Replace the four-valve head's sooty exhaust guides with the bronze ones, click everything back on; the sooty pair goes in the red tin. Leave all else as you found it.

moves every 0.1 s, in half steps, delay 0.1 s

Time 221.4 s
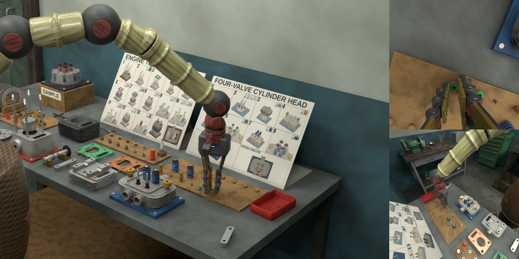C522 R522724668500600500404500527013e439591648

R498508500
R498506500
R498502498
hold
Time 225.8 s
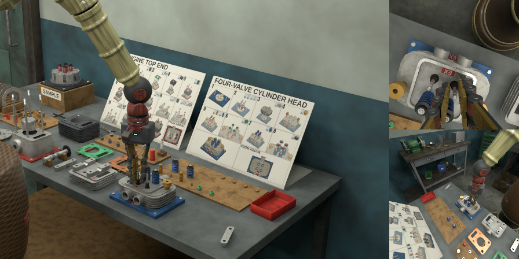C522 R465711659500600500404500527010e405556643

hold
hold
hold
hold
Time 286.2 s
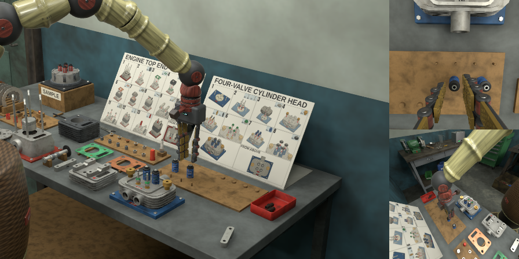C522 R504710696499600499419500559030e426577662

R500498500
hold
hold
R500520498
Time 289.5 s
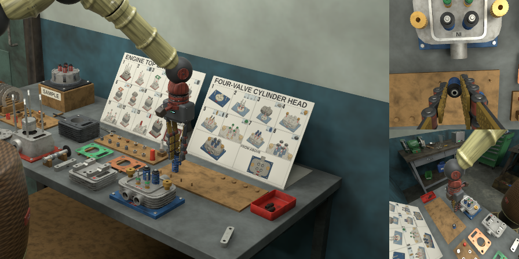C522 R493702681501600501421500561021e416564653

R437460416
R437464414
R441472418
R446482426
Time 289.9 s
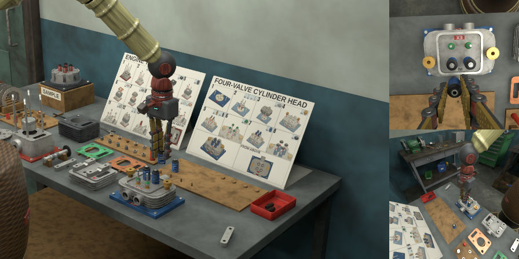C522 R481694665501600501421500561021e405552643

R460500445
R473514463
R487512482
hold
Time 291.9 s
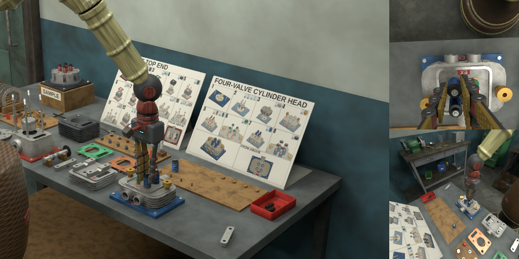C522 R472707653500600500421500561021e407556639

hold
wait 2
R498500498500500500510
R498500498500500498506
hold
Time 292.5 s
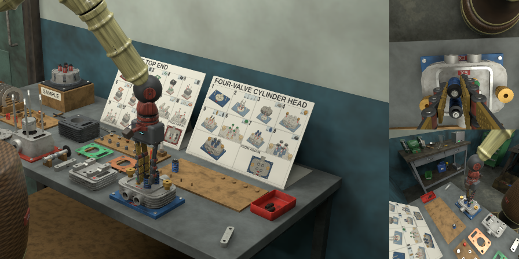C522 R472708653500600500421500561021e408556640

hold
hold
hold
R496488498
R496474498
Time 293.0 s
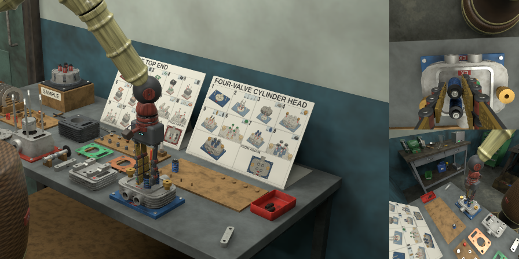C522 R472709653501600500421501561027e408556640

R498466498
R498468498
R498480498
hold
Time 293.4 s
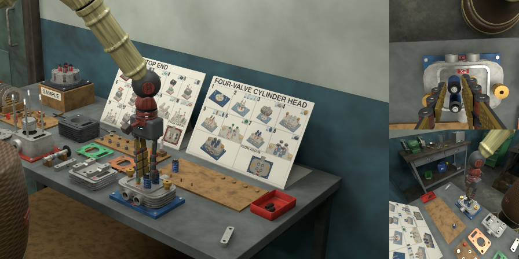C522 R472704653501600500421501561027e405553639

hold
R498496498
hold
hold
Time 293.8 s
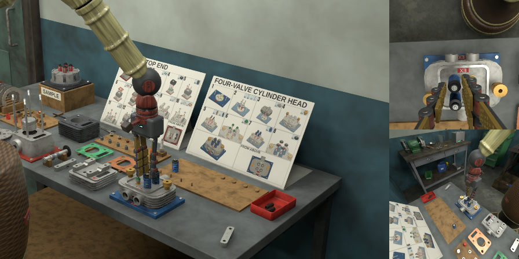C522 R472703653501600500421501561027e405553639

hold
R498496498502500500473
hold
hold
hold
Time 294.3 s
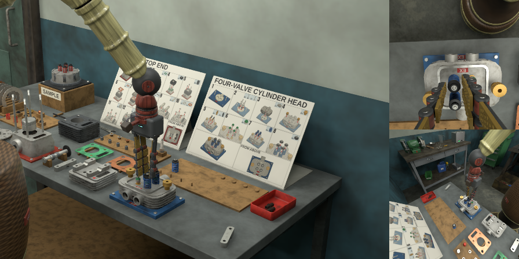C522 R472703653500600501421500561027e404553639

hold
hold
hold
hold
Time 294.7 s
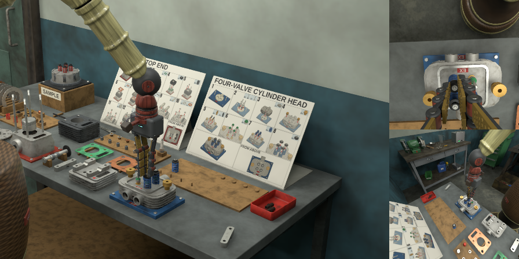C522 R472703653500600501421500561012e404553639

hold
hold
R498502498
R498512498
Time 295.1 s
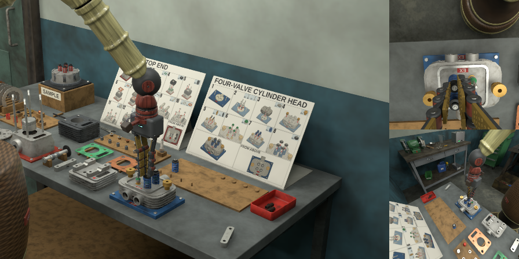C522 R472703653500600501421500561011e404553639

R498520498
R498526498
R498530498
R498530498
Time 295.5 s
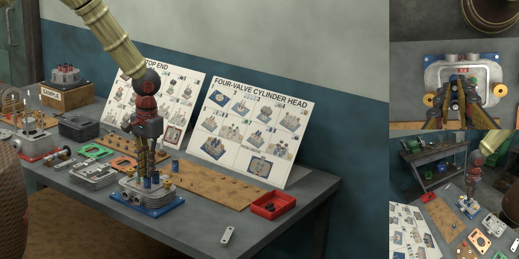C522 R472703653501600501421500561011e405554639

hold
hold
R496514498
R496502498
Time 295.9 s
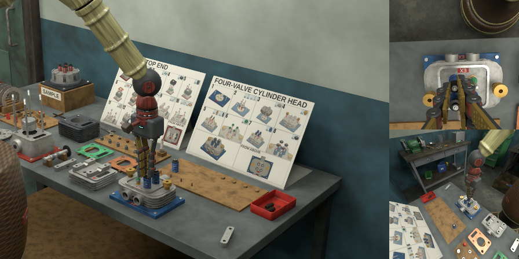C522 R472703653500600500421500561011e406554639

R496496498
R496490498500500500500
hold
hold
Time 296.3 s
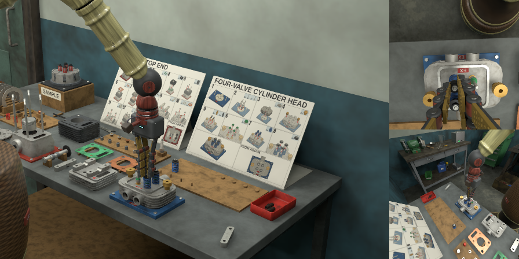C522 R472703653500600500421500561011e405553639

hold
R498494498500500500519
hold
hold
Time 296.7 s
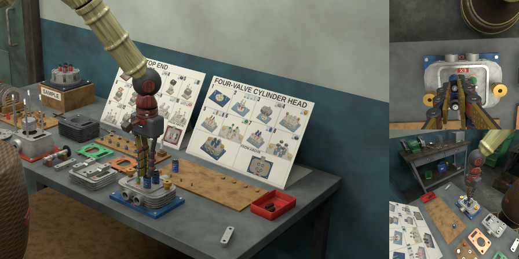C522 R472703653500600500421500561011e405553639

R498494498
hold
hold
hold
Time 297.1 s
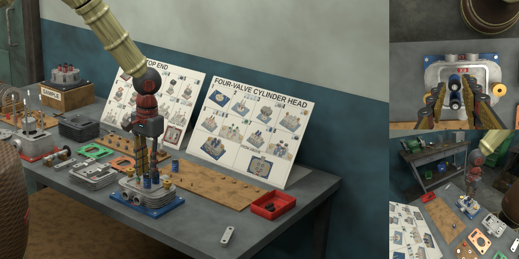C522 R472702653500600500421500561031e404553639

hold
R498490498
R498476498
R502466508
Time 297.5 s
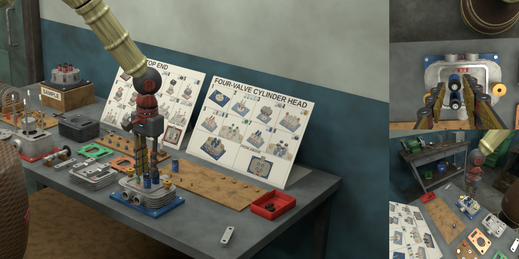C522 R472702653500600500421500561030e404553639

R507466528
R516478555
R527492579
R531506591
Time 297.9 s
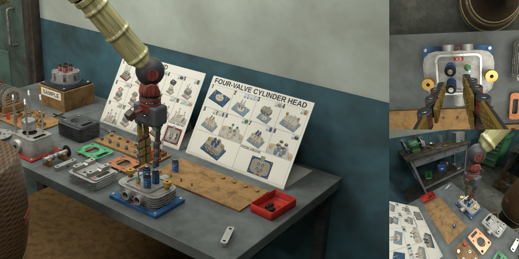C522 R475696661500600500421500561030e403551641

R533514595
R531518593
R533520593
R531522593
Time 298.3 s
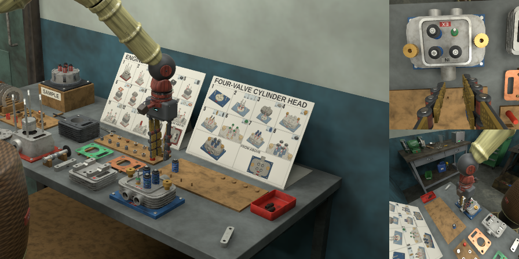C522 R482700680500600499421500561030e409557651

R531528593
R529530587
R527528577
R520526561
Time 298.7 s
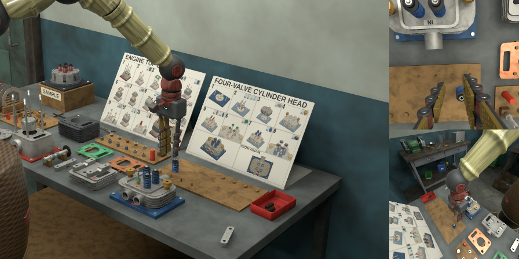C522 R489706699500600499421500561030e416567661

R515524545
R507518524
R502508508
R500498500
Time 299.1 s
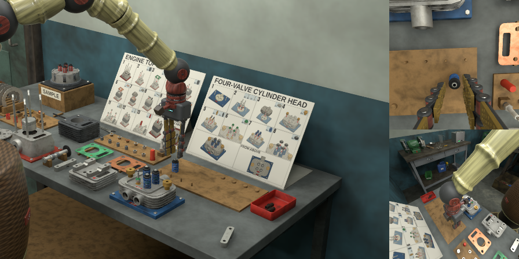C522 R492711707500600500421500561030e419574668

hold
R498496498
R498500498
R500518500
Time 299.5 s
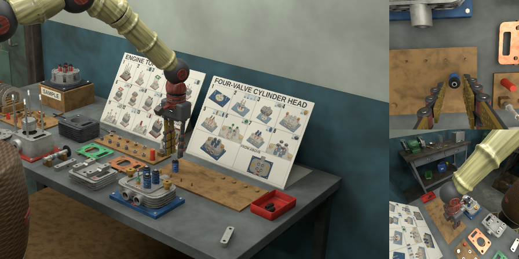C522 R492711707500600500421500561030e420574668

R502538500
R500544500
R500534500
R498518498
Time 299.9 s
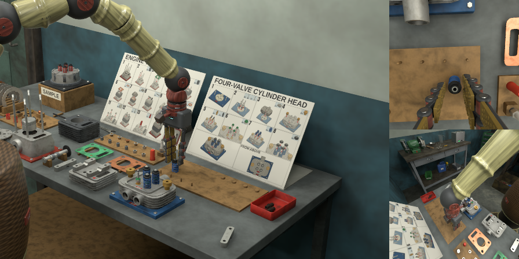C522 R492719707500600500421500561030e422578669

R496510498
hold
hold
R500496498
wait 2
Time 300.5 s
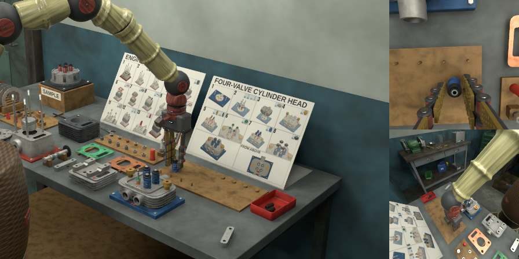C522 R492721707500600500421500561030e423580669

R498496498500500500470
hold
hold
hold
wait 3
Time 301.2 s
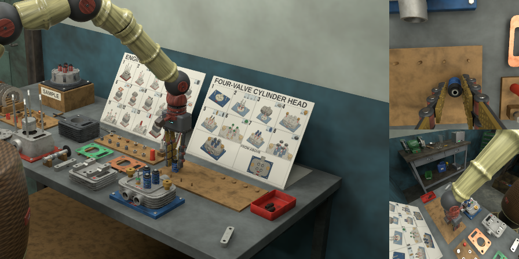C522 R492721707500600500421500561023e423580670

hold
hold
hold
R498490498
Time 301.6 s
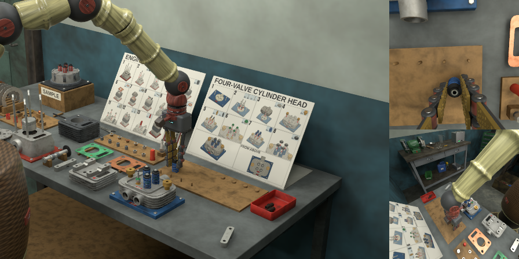C522 R492721707500600500421500561022e423580670

R498478498
R494460492500494500500
R489446484500482500500
R479436465500472500500
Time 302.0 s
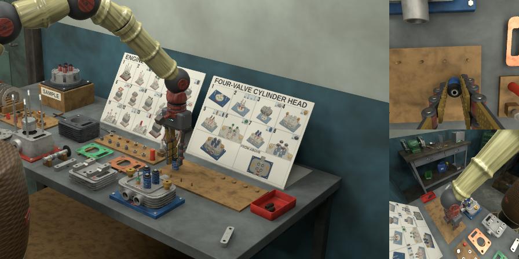C522 R492718707500600500420500560021e422578669

R466432443500468500500
R456432425500468500500
R451440414500468502500
R449448410500468502500
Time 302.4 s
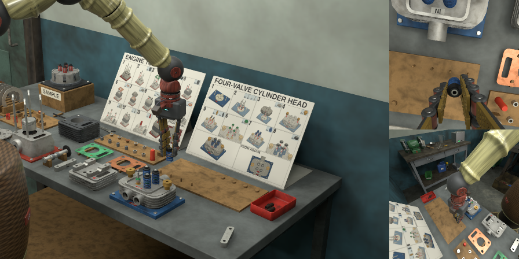C522 R486705697501600501410501543021e414565661

R449454408498468502500
R447460406498468500500
R445464406498468500500
R445470408498468502500
